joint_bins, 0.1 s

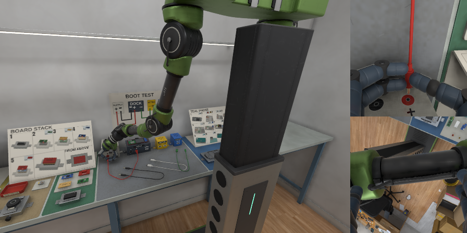R joints 62 56 129 -1 111 1, 170 -382 1563, -20 37 -91, 40 -82 -42, 126, tips 0 -75 146, 12 74 147, -12 74 147. L joints 29 13 60 -56 -54 -94, 474 545 873, 3 21 -98, 4 98 21, 2, tips 0 9 127, 12 -9 131, -12 -9 131. Torso joints 832. Base. Camera -509 480 1525, 87 -36 -35, -37 -93 2

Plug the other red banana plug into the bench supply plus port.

128 128 128 128 128 128 255 128 128 128 128 128 128 128 128 128 128 128 127 127 130 129 0 128 128 128 128 128 128 128 128 128 128 128 128 128
